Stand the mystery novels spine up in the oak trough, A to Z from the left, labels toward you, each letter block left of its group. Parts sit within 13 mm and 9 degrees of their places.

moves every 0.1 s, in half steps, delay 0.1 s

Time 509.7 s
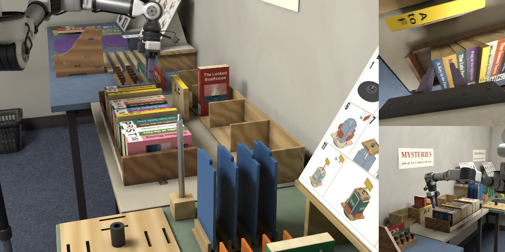C521 R463623684496599488525489404039e375552693

R540496487513496463500
R540496487513496463500
R538496487515496464500
R538494487515496462500
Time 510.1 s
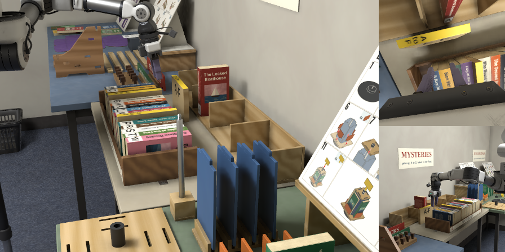C521 R471622681523597499526492404039e369551693

R540494487515496462500
R538494487513496463500
R538492485513498463500
R538492487515498464500
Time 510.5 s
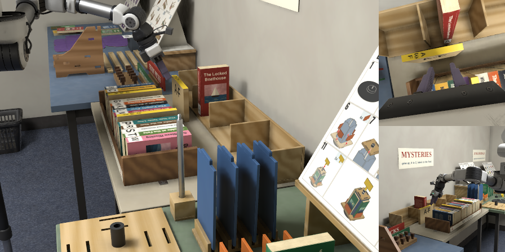C521 R480620678549587509526495404039e365551693

R538492487515498464500
R536492486515498464500
R536490486515500464500
R536488486515500464500
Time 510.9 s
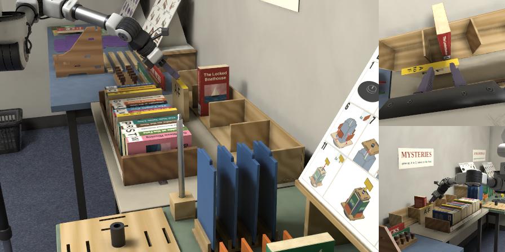C521 R488618675570569518526499404039e364558695

R534488486513500463500
R528490489510500471500
R519492494508498481500
R509496495505498489500
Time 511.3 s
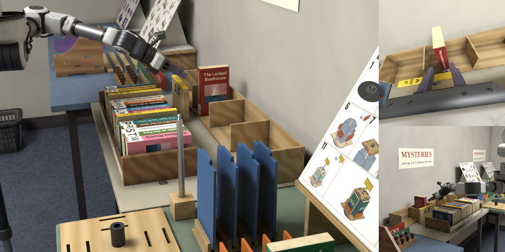C521 R494616673582552523527500404039e364573697

R502500498
hold
hold
R521512507e520500500
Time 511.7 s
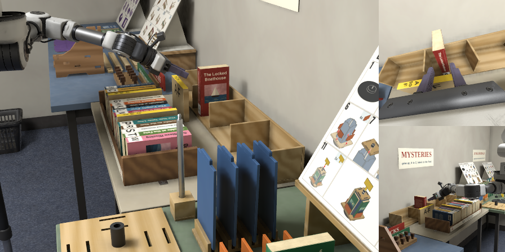C521 R494616673583550524527501404039e364575697

R545526514500502500500e538512501
R557534515e548522500
R554534517500500500497
R547528514
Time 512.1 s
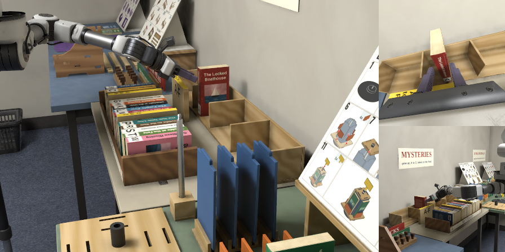C521 R505623676583550523526501404039e373579697

R537524511
R522514505
hold
R500498500
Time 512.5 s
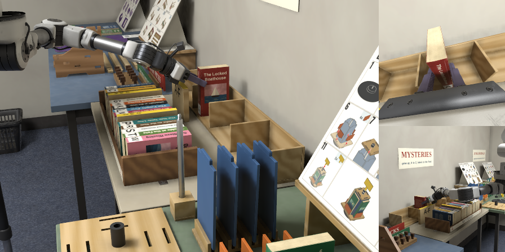C521 R510626677583550523526501404036e378582697

R500498500500500500487
hold
hold
hold
R500476500500500504500
